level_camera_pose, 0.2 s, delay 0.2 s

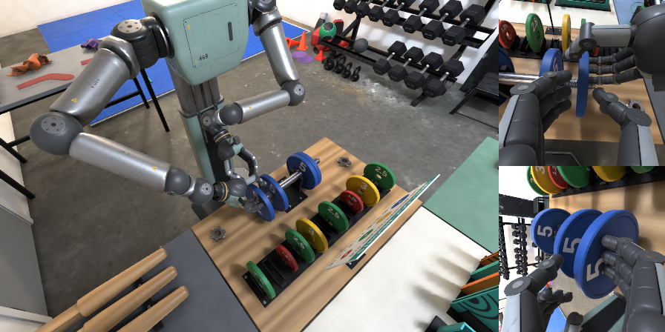R -1 705 458, 72 60 34, -37 75 -55, 53, tips 0 -35 145, 23 35 147, 0 35 147, -23 37 147. L -44 684 519, 51 54 -66, -79 -1 -61, 28, tips 0 24 145, 23 -22 147, 0 -22 146, -23 -21 146. Base. Camera 866, -4 77 64, 100 5 0
R500676365572560534463575445053t500500500i500500500m500500500r500500500 L489671380551554434421499439028t500500500i500500500m500500500r500500500 B500500500

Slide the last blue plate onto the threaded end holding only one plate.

R503677368575552540471581449063t500495500i500506500m500506500r500501500 L489670380551554434421499438028t500499500
